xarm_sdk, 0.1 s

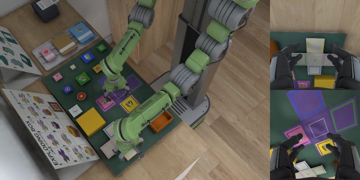R 449 -18 923, 0 0 -100, -92 39 0, 66, tips 19 -41 147, 18 41 147, -18 41 147, -18 -41 147. L 573 230 932, 0 0 -100, 100 0 0, 76, tips 18 46 147, 18 -46 147, -18 -46 147, -18 46 147. Base. Camera 727 509 2085, -27 -37 -89, -77 64 -3
right.set_servo_cartesian([449.4, -18.0, 923.1, 179.9, 0.1, -112.9])
right.set_gripper_position(442)
right.move_thumb(18.6, -41.0, 146.5)
right.move_index(18.4, 40.6, 146.9)
right.move_middle(-18.4, 41.0, 146.8)
right.move_ring(-18.4, -41.0, 147.0)
left.set_servo_cartesian([573.2, 230.1, 931.7, 179.9, 0.2, 90.1])
left.set_gripper_position(511)
left.move_thumb(18.4, 45.8, 146.8)
left.move_index(18.4, -46.0, 146.6)
left.move_middle(-18.4, -45.9, 146.6)
left.move_ring(-18.4, 46.0, 146.6)
base.move(0.0, 0.0, 0.0)

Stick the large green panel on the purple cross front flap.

right.set_servo_cartesian([468.5, -68.8, 923.5, 179.9, 0.1, -129.9])
right.set_gripper_position(461)
right.move_thumb(18.6, -42.2, 146.5)
right.move_index(18.4, 42.2, 146.9)
right.move_middle(-18.4, 43.1, 146.8)
right.move_ring(-18.4, -42.6, 147.0)
left.set_servo_cartesian([573.5, 229.8, 931.4, 179.9, 0.1, 90.1])
left.move_thumb(18.4, 46.3, 146.1)
left.move_index(18.4, -46.3, 146.2)
left.move_middle(-18.4, -46.3, 146.2)
left.move_ring(-18.4, 46.4, 146.1)
base.move(0.1, 0.0, 0.0)
